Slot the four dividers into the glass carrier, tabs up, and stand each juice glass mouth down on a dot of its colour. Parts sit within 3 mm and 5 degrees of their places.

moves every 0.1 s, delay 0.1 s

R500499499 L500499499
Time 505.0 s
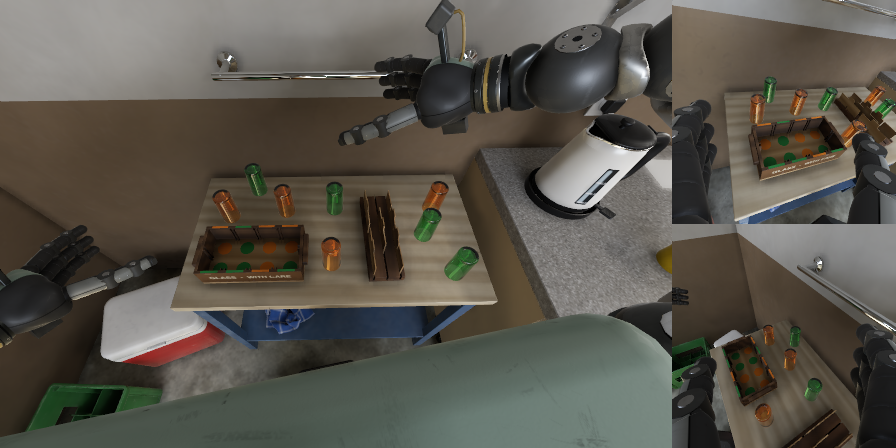C556 R514561345421544543545493589126t500425645i523574647m500574647r477574647e633562290 L407600303535536587594488467126t500576645i523426647m500426647r477426647e400609177

B500496499
B501484497
B502469494
B503455492
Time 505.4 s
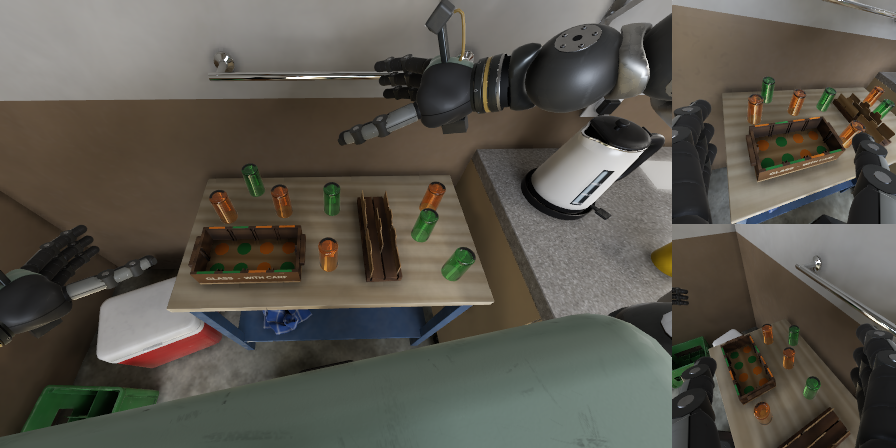C556 R515560345421544543545492589126t500425645i523574647m500574647r477574647e636562291 L408601303535536587594487467126t500576645i523426647m500426647r477426647e402609178

B504446490
L505498500 B504442490
B504444490
B503450491
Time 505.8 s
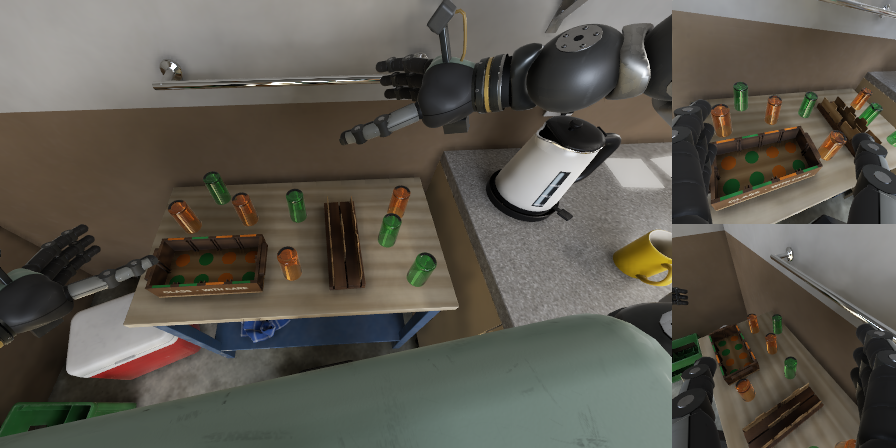C556 R514561345421543543545493589126t500425645i523574647m500574647r477574647e632562290 L406600302535536587594488467126t500576645i523426647m500426647r477426647e399609177

B503461492
B502475495
B501490498
hold
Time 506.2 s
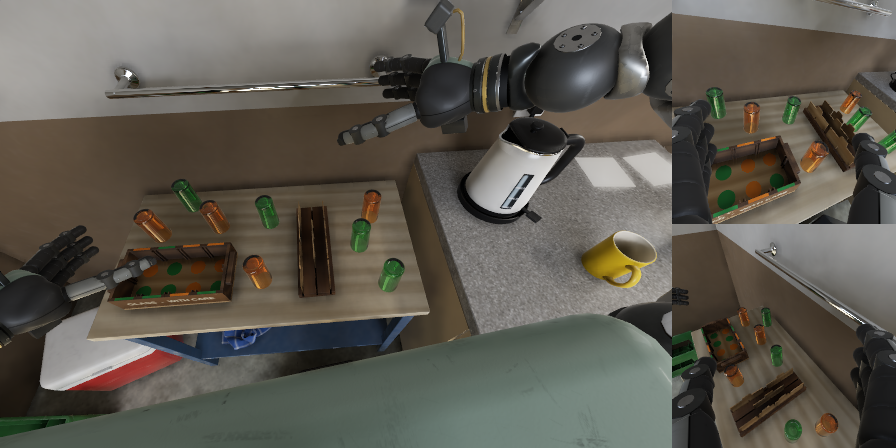C556 R513561344421543543545493589126t500425645i523574647m500574647r477574647e631562291 L406600302535536587594488468126t500576645i523426647m500426647r477426647e398609176

hold
hold
hold
hold
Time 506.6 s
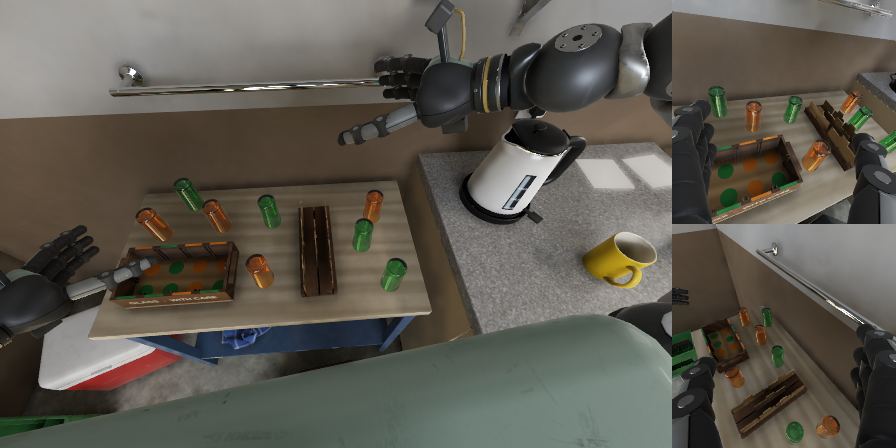C556 R514560345421544543545493589126t500425645i523574647m500574647r477574647e634562291 L407601303535536587594487467126t500576645i523426647m500426647r477426647e401609177

hold
hold
hold
R513494493 L504500503501504503500t500498500i500502500m500502500r500502500
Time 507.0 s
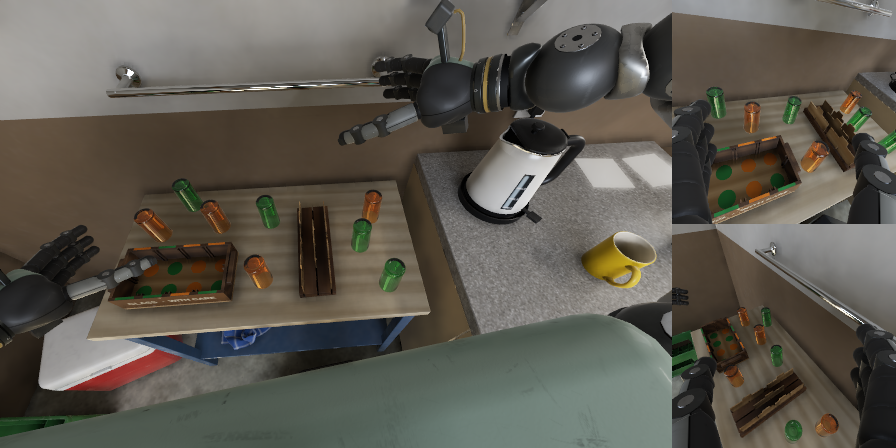C556 R514561345421544543545493589126t500425645i523574647m500574647r477574647e633562291 L407600303535536587594488467126t500576645i523426647m500426647r477426647e400609177

R527489488 L510500508502507507500t500495500i500505500m500505500r500505500
R531488486 L512499508503508508500t500492500i500508500m500508500r500508500
R527489486e518436433 L512499507502507507500t500490500i500510500m500510500r500510500
R524490487e507447440 L510500507502507507500t500490500i500511500m500511500r500511500
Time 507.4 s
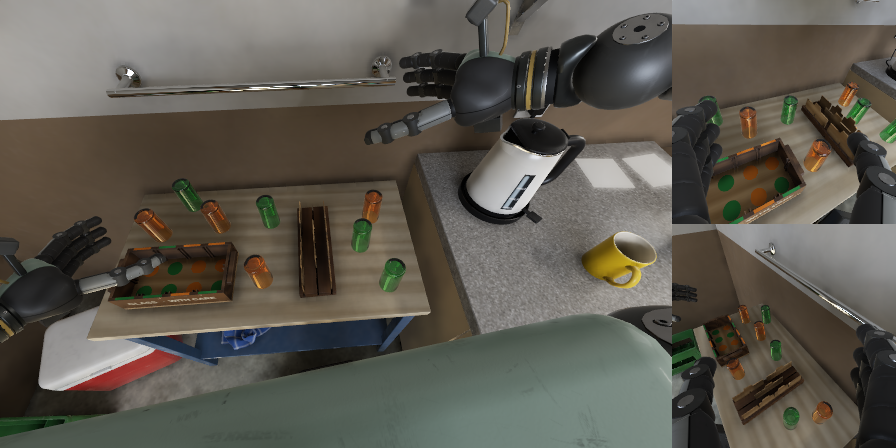C556 R524557340421544543545493589126t500425645i523574647m500574647r477574647e641548273 L411601306540537584591497458119t500570645i523433647m500433647r477433647e395608180

R528488487e501460439 L510500509502508508500t500491500i500511500m500511500r500511500
R537485484e497468431 L514500513503511510500t500493500i500511500m500511500r500511500
R545482480 L518500515504513512500t500494500i500511500m500511500r500511500
R548482478 L519500514504513513500t500494500i500511500m500511500r500511500
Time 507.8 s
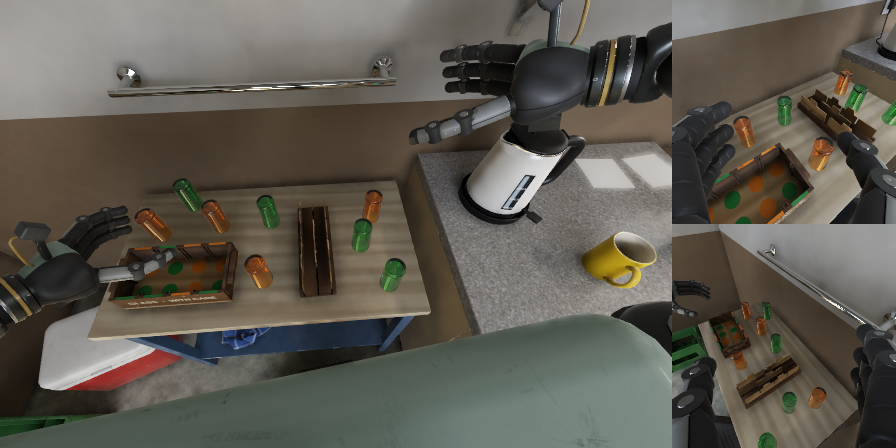C556 R541550333421544543545493589126t500425645i523574647m500574647r477574647e642527237 L418601312547540578582513444094t500559646i523448647m500448647r477448647e386605189

R548482479 L519500513504513513500t500493500i500511500m500511500r500511500
R547481479 L518501514504513513500t500492499i500511500m500511500r500511500
R543483481 L518502515504513512500t500491499i500512500m500512500r500512500
R534487485 L519502514504513512500t500490500i500512500m500512500r500512500
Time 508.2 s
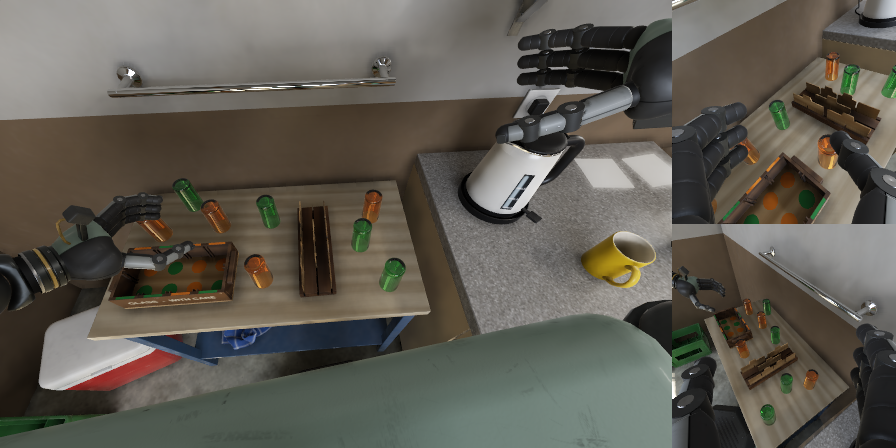C556 R561543324421543544545492589126t500425645i523574647m500574647r477574647e635525215 L426602319553546571565531431073t500551645i523461647m500461647r477461647e375599201

R523492490 L519502513504513513500t500490500i500512500m500512500r500512500
R511496495 L519502513503513513500t500490500i500512500m500512500r500512500
L519502512503513513500t500490500i500512500m500512500r500512500
L519503512504513513500t500490500i500507500m500507500r500507500
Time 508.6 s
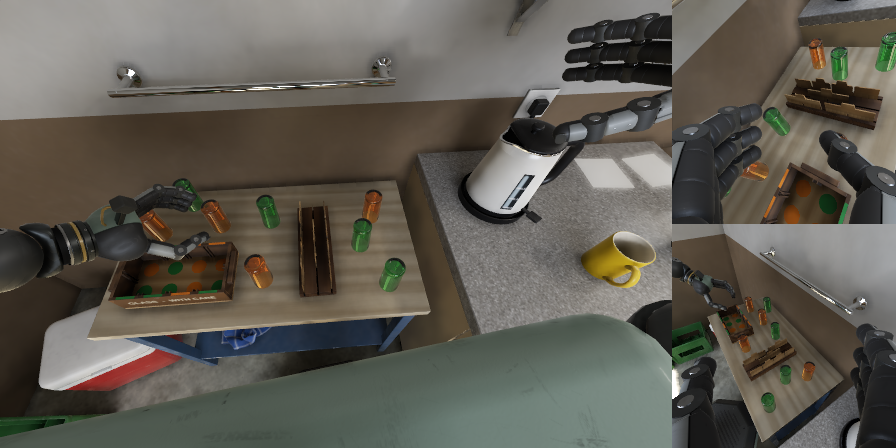C556 R567541322421544543545493589126t500425645i523574647m500574647r477574647e633526210 L434603324557554563543546422048t500541645i523475647m500475647r477475647e366590215

L519504511504513513500t500489500i500506500m500506500r500506500
L519504509504513512500t500488500i500504500m500504500r500504500
L521504508504514512500t500487500
L521505508504514513500
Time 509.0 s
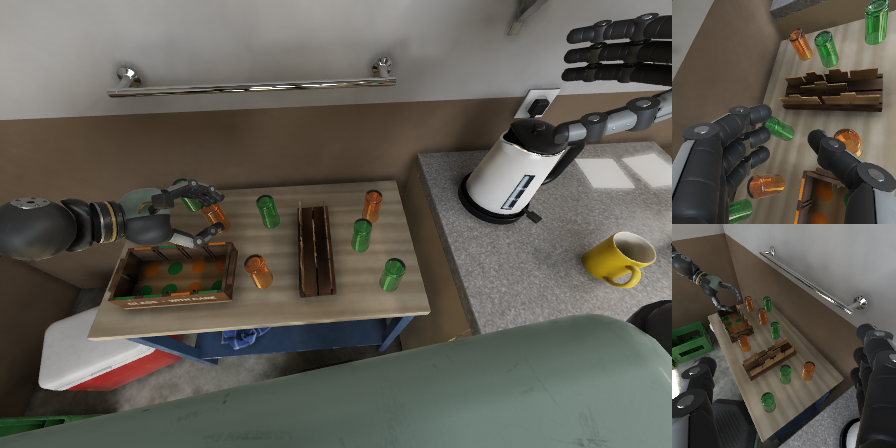C556 R567541322421544543545493589126t500425645i523574647m500574647r477574647e633526210 L442606329557561555518556419030t500529645i523481647m500481647r477481647e365588231

L521505508504514513500t500494498i500504499m500504499r500504499
L520506507503513513500t500498500i500501500m500501500r500501500e506495539
L520506506503513513500t500497500e502485536
L520507505504513513500t500493498i500503499m500503499r500503499e503483535
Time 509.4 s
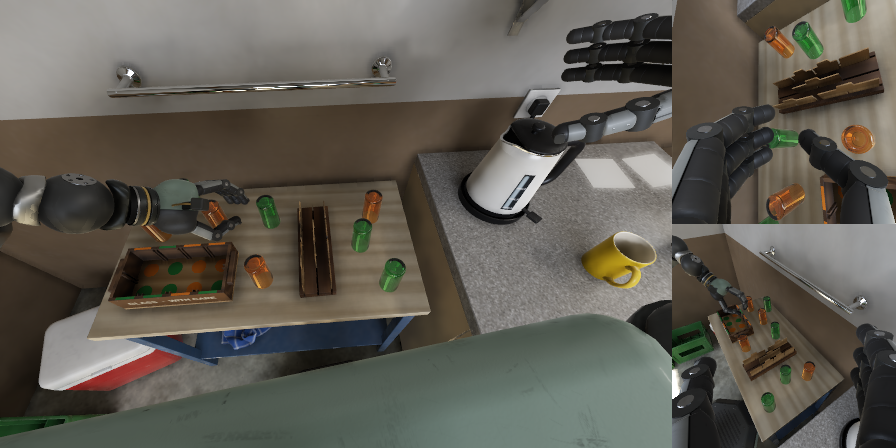C556 R567541322421544543545493589126t500425645i523574647m500574647r477574647e633526210 L451609332554570547489561421023t500523645i523482647m500482647r477482647e367587249

L520508504504513512500t500498500i500499500m500499500r500499500e505485533
L519508504504513512500t500499500e507485532
L520508503504513513500e509483534
L520509503504513513500e511481534
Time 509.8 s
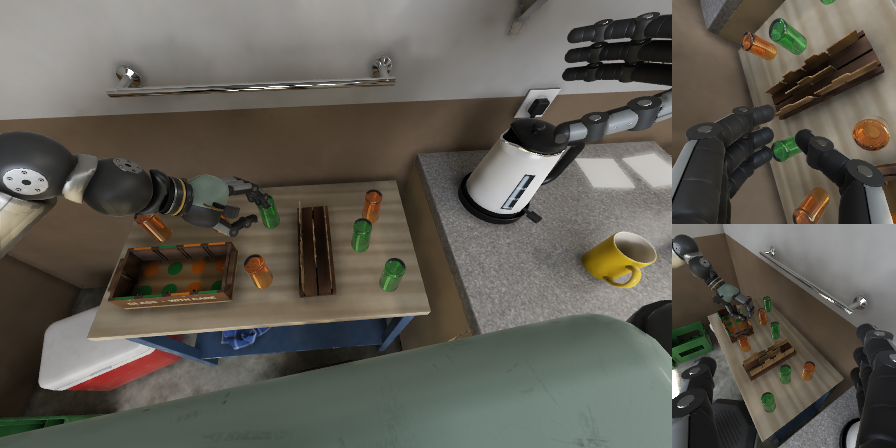C556 R567540322421544543545493589126t500425645i523574647m500574647r477574647e633526210 L460613334549577541463561430020t500520644i523482647m500482647r477482647e370579263

L520510502503513513500e513480534
L520510501503513513500e514479533
L520511500504513513500e517479532
L520511500504513512500e518479530
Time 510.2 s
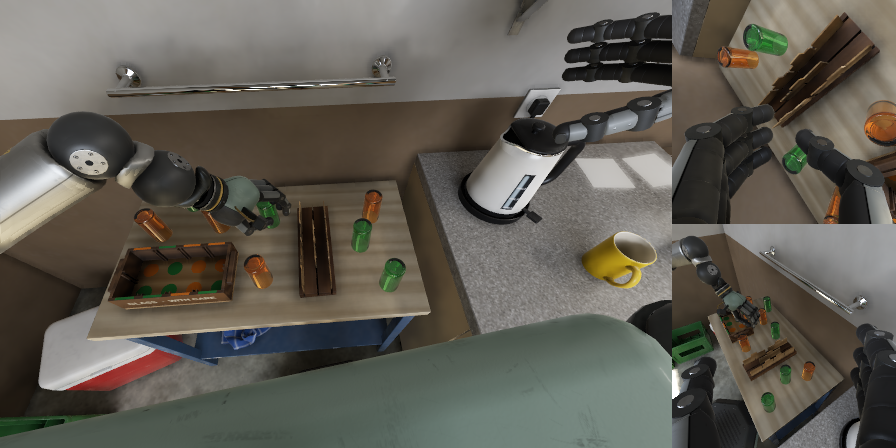C556 R567541322421544543545493589126t500425645i523574647m500574647r477574647e633526210 L469618335540584536439554442021t500520645i523482647m500482647r477482647e376571277

L520511500504513512500e522475531
L520512500504513513500e524475531
L520512499503513513500e526474530
L521513498503514513500e531472530
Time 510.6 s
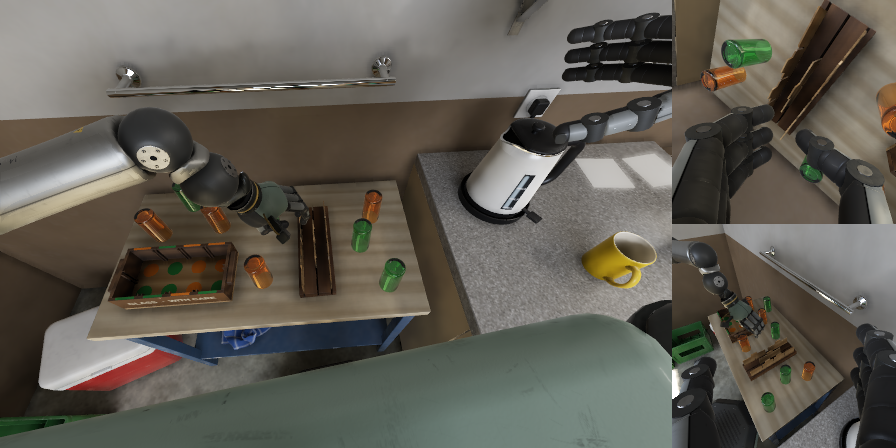C556 R567541321421544543545493589126t500425645i523574647m500574647r477574647e633526209 L478624336531589533419543459021t500520645i523482647m500482647r477482647e386560291

L520513498504513513500e534475528
L520513497504513513500e535483526
L520513497504513512500e537483523
L520513497504513512500e540484521
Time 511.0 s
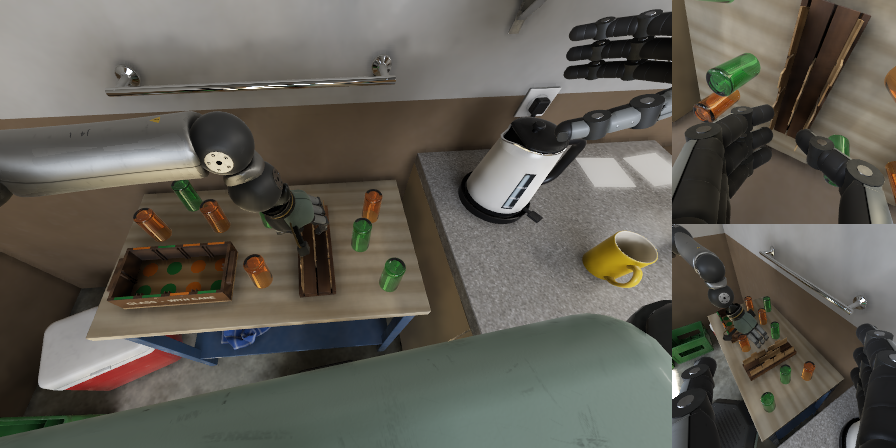C556 R567540321421544543545493589126t500425645i523574647m500574647r477574647e632526209 L486630335520592533406528478021t500520645i523482647m500482647r477482647e401551302

L518512498504512511500e540487519
L515510497502510509500e534486513
L510507498502507507500e527486509
Le514491504
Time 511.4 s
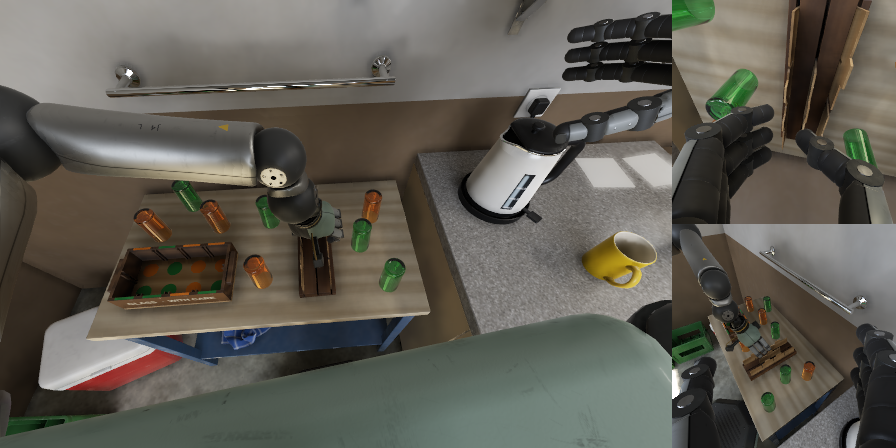C556 R567541321421544543545493589126t500425645i523574647m500574647r477574647e632526209 L493635335511593535401514494021t500520645i523482647m500482647r477482647e415545308

L500500498
L499499498
hold
hold
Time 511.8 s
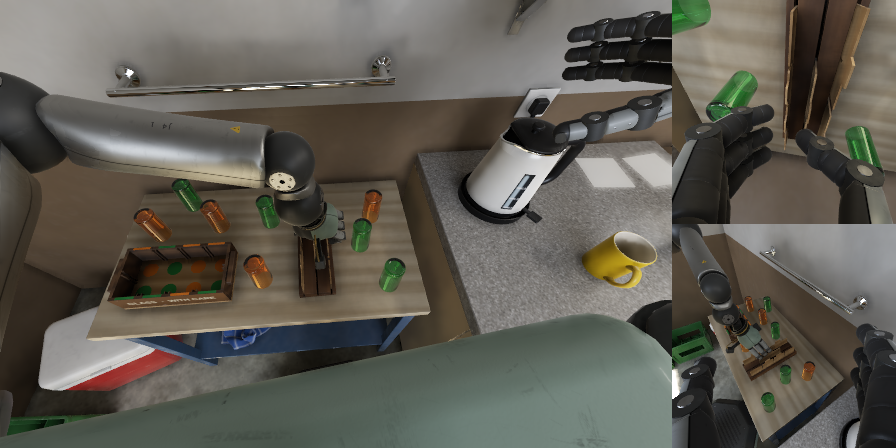C556 R567540321421544543545493589126t500425645i523574647m500574647r477574647e632526209 L493635335511593535401514494021t500520645i523482647m500482647r477482647e417544308

hold
L500499498
R499498498
L499499498
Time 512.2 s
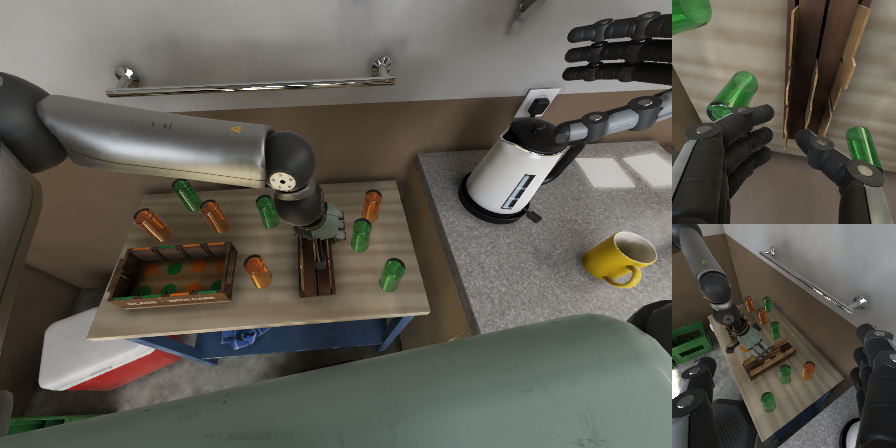C556 R567540321421544543545493589126t500425645i523574647m500574647r477574647e632526209 L493635335511593535401514494021t500520645i523482647m500482647r477482647e417544308

R499499498
hold
hold
L503506496
L507515492
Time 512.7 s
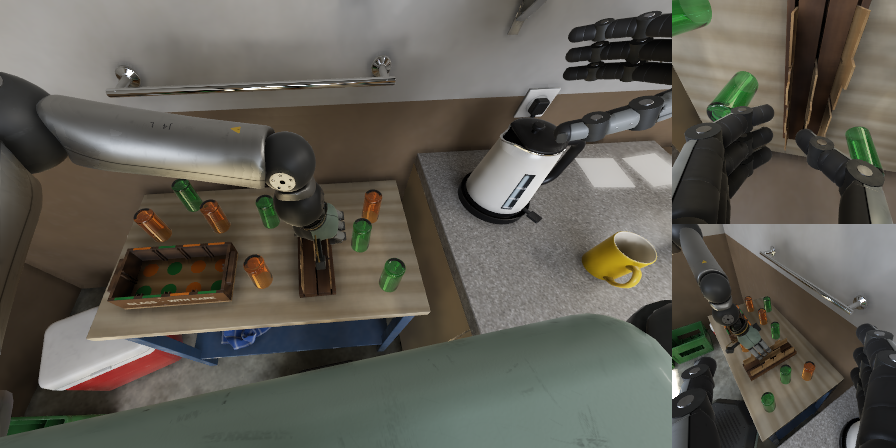C556 R567540321421544543545493589126t500425645i523574647m500574647r477574647e632526209 L494636334511593535401514494021t500520645i523482647m500482647r477482647e417544308

L506526492500501500500
L502534496
L500532498500500500500
L499522498
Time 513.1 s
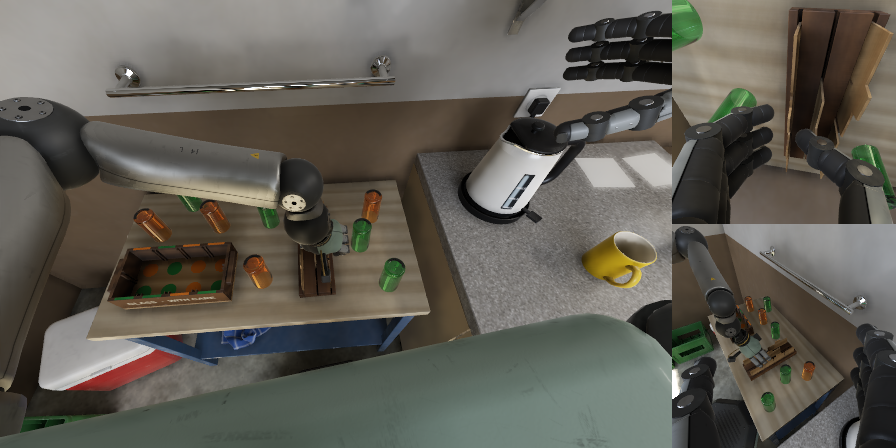C556 R567540321421544543545493589126t500425645i523574647m500574647r477574647e632526209 L496649332511593535401514494021t500520645i523482647m500482647r477482647e420554309

L499511499
L499504499
hold
hold
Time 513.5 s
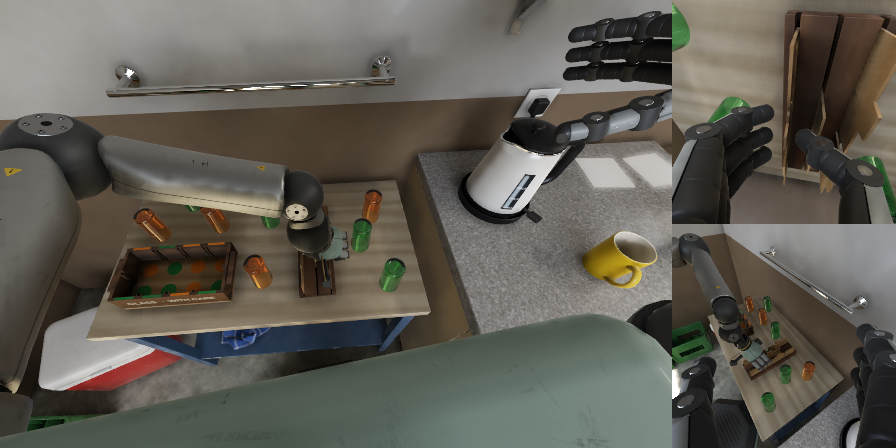C556 R567540321421544543545493589126t500425645i523574647m500574647r477574647e632526209 L496652332511593535401514494021t500520645i523482647m500482647r477482647e420556309

hold
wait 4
L499505498t500498500i500503500m500503500r500503500
L499511498t500496500i500505500m500505500r500505500
L500514498t500496500i500505500m500505500r500505500
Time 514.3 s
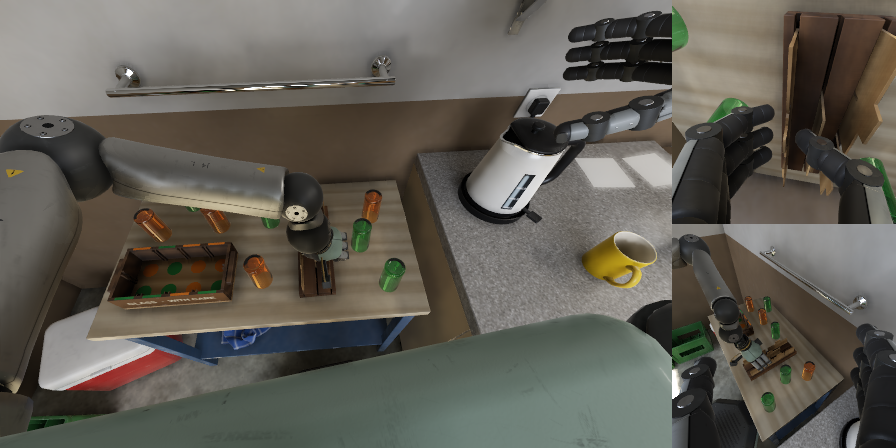C556 R567540321421544543545493589126t500425645i523574647m500574647r477574647e632526209 L496654332511593535401514494018t500519645i523484647m500484647r477484647e420558309

L500513498t500496500i500505500m500505500r500505500
L500508499t500496500i500505500m500505500r500505500
L499503499t500496500i500505500m500505500r500505500
Lt500496500i500505500m500505500r500505500
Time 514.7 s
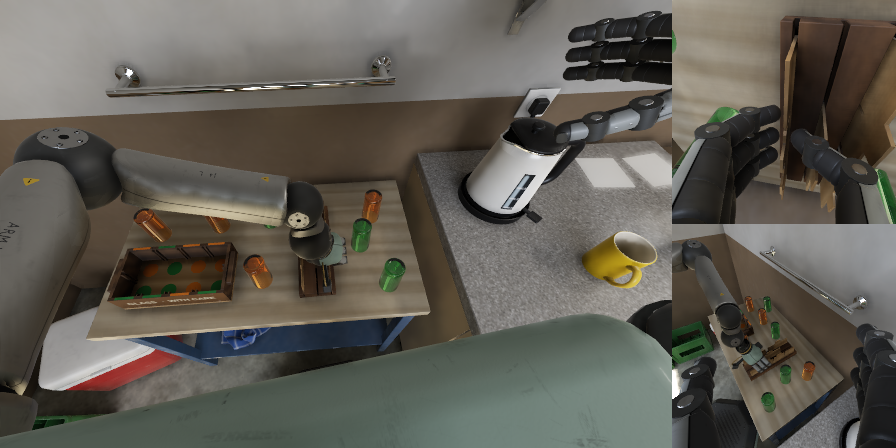C556 R567540321421544543545493589126t500425645i523574647m500574647r477574647e632526209 L496658332511593535401514494008t500515645i523489647m500489647r477489647e420560308

Lt500496500i500505500m500505500r500505500
Lt500496501i500505500m500505500r500505500
Lt500496501
Lt500496499i500503499m500503499r500502499
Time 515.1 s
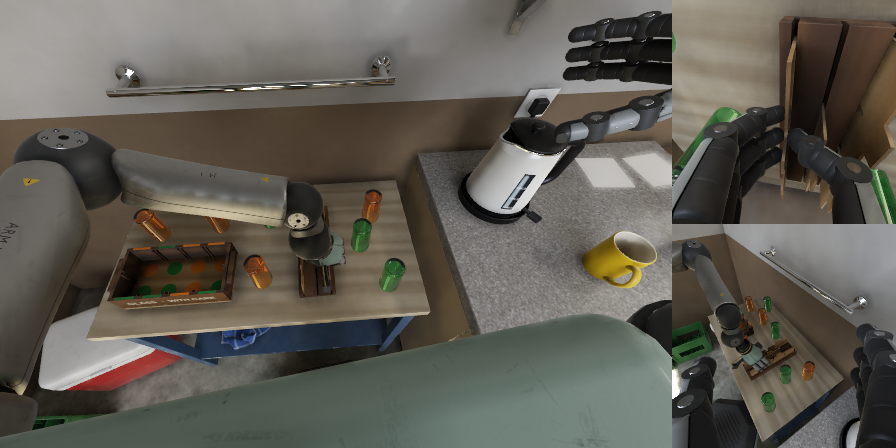C556 R567540321421544543545493589126t500425645i523574647m500574647r477574647e632526209 L496658332511593535401514494000t500512646i523494647m500494647r477494647e420560308

L499500499t500487493i500507496m500507496r500507496
Lt500478487i500512494m500512494r500512494
Lt500476485i500513493m500513493r500513493
Lt500476486i500514494m500514494r500513494
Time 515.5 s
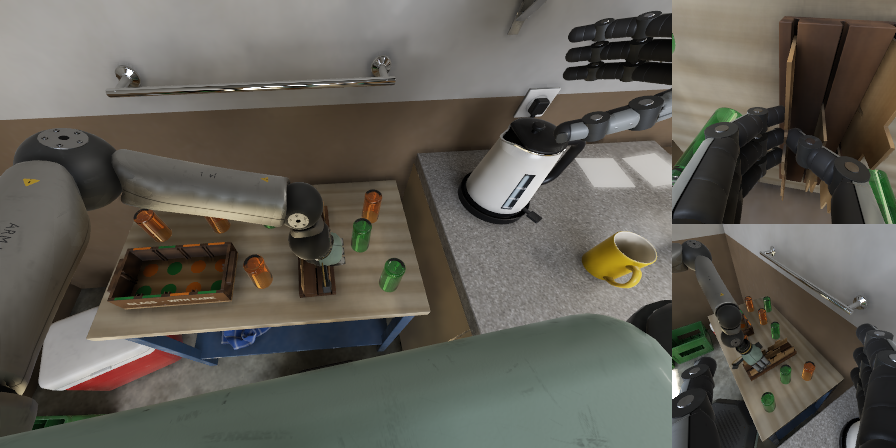C556 R567540321421544543545493589126t500425645i523574647m500574647r477574647e632526209 L496658332511593535401514494000t500510644i523494646m500495646r477495646e420560308

hold
L499498499
L499491499i500514493e501492501
L499483499e500488501
L499476499500503500500e496482501
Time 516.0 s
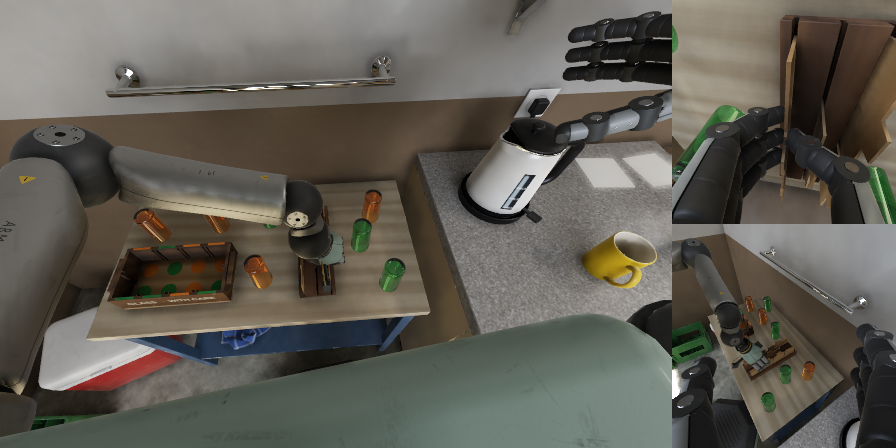C556 R567541321421544543545493589126t500425645i523574647m500574647r477574647e632526209 L496655332511593535401514494000t500509644i523495647m500495647r477495646e420558309

L496471499500506500500
L487462498500510500500
L477457497500514500500
L467460496500517500500
